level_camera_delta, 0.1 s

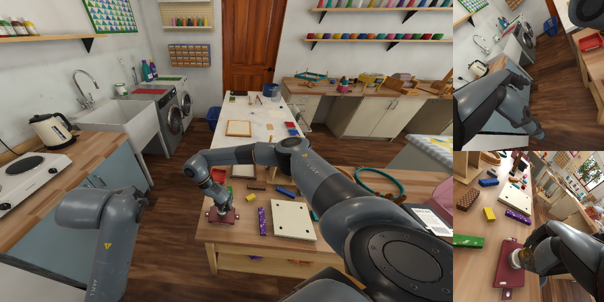R -20 597 365, -1 100 -2, 89 0 -46, 22, tips 17 28 123, 25 66 124, 6 65 124, -14 42 57. L -295 466 263, 0 100 0, 38 0 -92, 96, tips 17 13 122, 29 -106 123, 6 -107 125, -18 -107 121. Base. Camera 690, 0 63 78, 100 0 0

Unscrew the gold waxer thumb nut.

R503501501501438500485t501514496i500495499m500496498r500499501 L501500500 B500500500
